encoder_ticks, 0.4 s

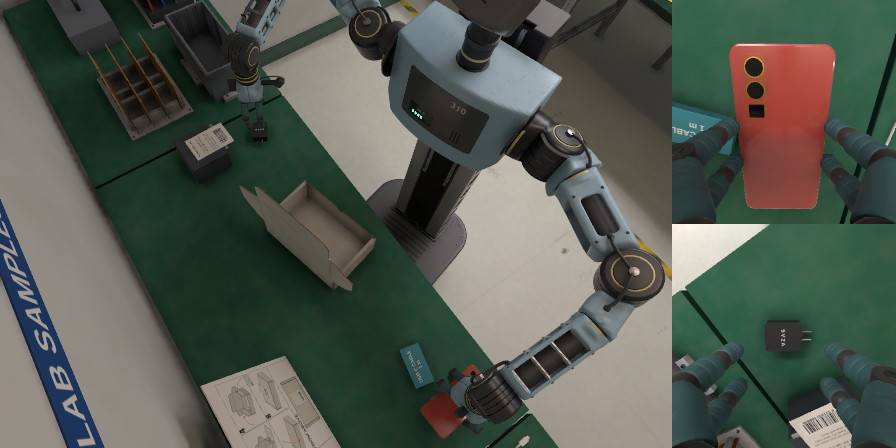R joints 61 114 -75 127 91 -73 -31, 289 -451 111, -1 0 -100, 69 72 -1, 68, tips 19 -42 131, 19 42 131, -19 42 131, -19 -42 131. L joints 102 61 -122 78 -80 70 93, 512 423 71, 0 0 -100, 19 98 0, 70, tips 19 41 131, 19 -45 131, -19 -45 131, -19 41 131. Torso joints 684. Base. Camera 734 222 1102, -31 -25 -91, -67 74 2
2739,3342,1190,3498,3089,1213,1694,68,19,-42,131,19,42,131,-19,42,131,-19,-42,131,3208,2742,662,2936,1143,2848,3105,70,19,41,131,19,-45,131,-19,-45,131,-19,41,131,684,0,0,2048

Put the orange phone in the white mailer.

2738,3341,1190,3498,3088,1213,1694,69,19,-42,131,19,43,131,-19,42,131,-19,-43,131,3312,2792,696,3129,1116,2957,3143,55,19,20,128,19,-10,125,-19,-10,125,-19,9,125,684,0,0,2048
